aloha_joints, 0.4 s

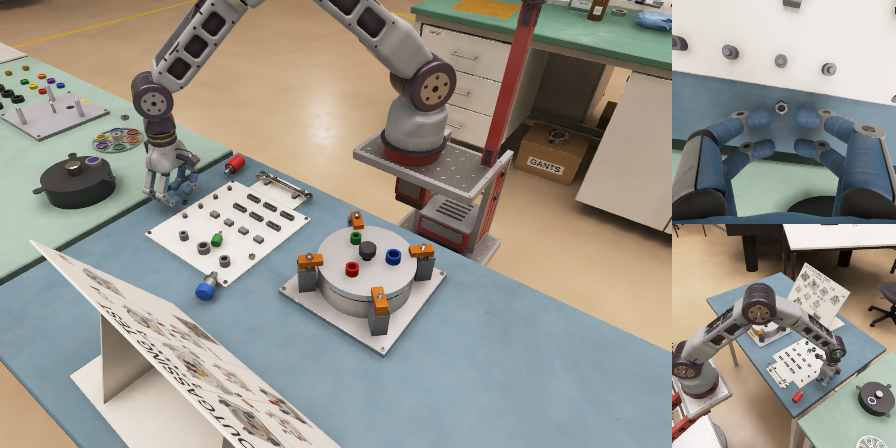R joints 32 44 91 -1 45 -42, 801 -331 14, 0 -1 -100, 98 19 0, 20, tips 18 -18 131, 18 18 130, -18 18 130, -18 -18 130. Torso joints 421. Base. Camera 1277 475 665, -62 -45 -64, -60 80 2
[0.559, 0.762, 1.585, -0.014, 0.787, -0.740, 0.16, 0.018, -0.018, 0.131, 0.018, 0.018, 0.130, -0.018, 0.018, 0.130, -0.018, -0.018, 0.130, 0.421, 0.000, 0.000, 0.000]

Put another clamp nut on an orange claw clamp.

[0.557, 0.776, 1.591, -0.014, 0.773, -0.802, 0.16, 0.018, -0.018, 0.131, 0.018, 0.019, 0.131, -0.018, 0.018, 0.131, -0.018, -0.018, 0.130, 0.421, 0.000, 0.000, 0.000]
